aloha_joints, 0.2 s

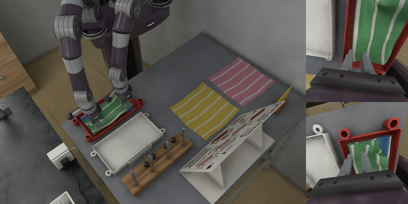R joints 35 34 58 74 1 15 -132, 350 -389 51, 0 0 -100, -99 -12 0, 26. L joints -56 74 0 75 0 30 154, 328 -217 47, 0 -1 -100, -99 -14 0, 26. Torso joints 791. Base. Camera 1123 -462 1122, -54 27 -80, 54 84 -8
[-0.985, 1.293, 0.008, 1.310, 0.008, 0.522, 2.686, 0.28, 0.603, 0.588, 1.004, 1.287, 0.013, 0.258, -2.311, 0.28, 0.791, 0.000, 0.000, 0.000]

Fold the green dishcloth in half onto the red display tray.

[-0.978, 1.282, 0.004, 1.312, 0.008, 0.535, 2.678, 0.30, 0.597, 0.576, 0.996, 1.292, 0.013, 0.274, -2.304, 0.30, 0.791, 0.000, 0.000, 0.000]
